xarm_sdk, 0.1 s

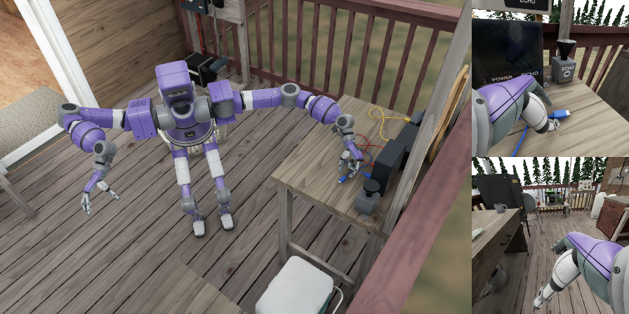R 481 -381 155, 54 20 -82, 34 -94 0, 96, tips 15 -12 123, 21 106 124, 4 106 125, -13 107 122. L 501 639 33, 32 -48 -82, -83 -56 0, 20, tips 15 -23 124, 15 -72 126, 7 -43 74, -10 -41 66. Base. Camera 1440 62 1256, -69 8 -72, 21 97 -10
right.set_servo_cartesian([480.9, -380.9, 154.5, 179.8, -35.1, 20.2])
right.set_gripper_position(850)
right.move_thumb(15.0, -12.1, 123.0)
right.move_index(21.1, 105.7, 124.2)
right.move_middle(4.0, 106.3, 125.3)
right.move_ring(-12.5, 106.7, 121.6)
left.set_servo_cartesian([501.5, 639.2, 33.2, 179.9, -35.0, -55.8])
left.set_gripper_position(175)
left.move_thumb(14.5, -22.8, 124.0)
left.move_index(15.0, -71.6, 125.5)
left.move_middle(6.7, -43.4, 73.7)
left.move_ring(-9.8, -40.7, 65.7)
base.move(0.0, 0.0, 0.0)

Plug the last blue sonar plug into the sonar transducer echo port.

right.move_thumb(14.9, -12.0, 123.1)
right.move_index(21.1, 105.6, 124.3)
right.move_ring(-12.6, 106.7, 121.6)
left.set_servo_cartesian([506.9, 630.9, 19.7, 180.0, -35.1, -55.8])
left.set_gripper_position(179)
left.move_thumb(14.7, -22.6, 124.0)
left.move_index(14.9, -71.7, 125.6)
left.move_middle(6.7, -43.5, 73.9)
left.move_ring(-9.8, -40.7, 65.2)
base.move(0.0, 0.1, 0.0)
